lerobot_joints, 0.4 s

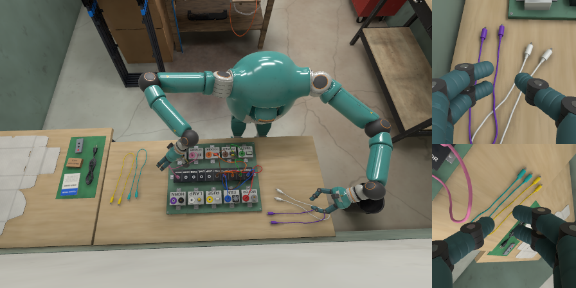R joints 135 109 -116 128 64 -95 84, 411 -512 1016, 22 -61 -76, 68 -46 57, 18, tips 0 -18 146, 12 17 147, -12 17 147. L joints 85 67 -55 78 121 -69 25, 600 180 980, 11 -67 -73, -99 -5 -10, 21, tips 0 20 146, 12 -19 147, -12 -19 147. Torso joints 436. Base. Camera 693 -267 1951, -38 0 -93, 2 100 -1
{"right_j1.pos": 134.6, "right_j2.pos": 108.6, "right_j3.pos": -116.1, "right_j4.pos": 127.7, "right_j5.pos": 64.3, "right_j6.pos": -95.2, "right_j7.pos": 83.9, "right_grip.pos": 15, "right_thumb_x.pos": 0.0, "right_thumb_y.pos": -18.5, "right_thumb_z.pos": 145.6, "right_index_x.pos": 11.5, "right_index_y.pos": 16.8, "right_index_z.pos": 147.0, "right_middle_x.pos": -11.5, "right_middle_y.pos": 17.3, "right_middle_z.pos": 146.9, "left_j1.pos": 85.3, "left_j2.pos": 66.8, "left_j3.pos": -55.2, "left_j4.pos": 77.7, "left_j5.pos": 121.1, "left_j6.pos": -69.1, "left_j7.pos": 24.9, "left_grip.pos": 17, "left_thumb_x.pos": 0.0, "left_thumb_y.pos": 19.7, "left_thumb_z.pos": 145.7, "left_index_x.pos": 11.5, "left_index_y.pos": -18.6, "left_index_z.pos": 146.7, "left_middle_x.pos": -11.5, "left_middle_y.pos": -18.7, "left_middle_z.pos": 146.8, "t1.pos": 435.8, "forward.pos": 0.0, "left.pos": 0.0, "turn_left.pos": 0.0}

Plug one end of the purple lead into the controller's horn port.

{"right_j1.pos": 134.7, "right_j2.pos": 108.7, "right_j3.pos": -115.9, "right_j4.pos": 127.8, "right_j5.pos": 64.4, "right_j6.pos": -95.4, "right_j7.pos": 83.8, "right_grip.pos": 15, "right_thumb_x.pos": 0.0, "right_thumb_y.pos": -18.1, "right_thumb_z.pos": 145.5, "right_index_x.pos": 11.5, "right_index_y.pos": 17.1, "right_index_z.pos": 147.1, "right_middle_x.pos": -11.5, "right_middle_y.pos": 17.6, "right_middle_z.pos": 147.0, "left_j1.pos": 84.3, "left_j2.pos": 54.6, "left_j3.pos": -53.8, "left_j4.pos": 72.3, "left_j5.pos": 120.6, "left_j6.pos": -62.8, "left_j7.pos": 6.5, "left_grip.pos": 17, "left_thumb_x.pos": 0.0, "left_thumb_y.pos": 19.2, "left_thumb_z.pos": 145.7, "left_index_x.pos": 11.5, "left_index_y.pos": -18.1, "left_index_z.pos": 146.6, "left_middle_x.pos": -11.5, "left_middle_y.pos": -18.1, "left_middle_z.pos": 146.0, "t1.pos": 435.4, "forward.pos": 0.1, "left.pos": 0.0, "turn_left.pos": 0.0}
